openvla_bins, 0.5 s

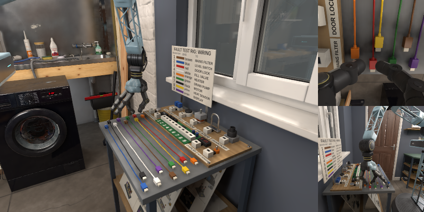R -124 19 1059, -5 94 32, -88 11 -46, 16, tips 0 -22 175, 30 122 160, 0 18 177, -30 121 160. Base. Camera 447, -2 -93 -36

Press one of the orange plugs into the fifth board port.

151 127 125 133 132 118 33 128 128 128 128 129 128 128 128 128 128 128 129 128 128 128
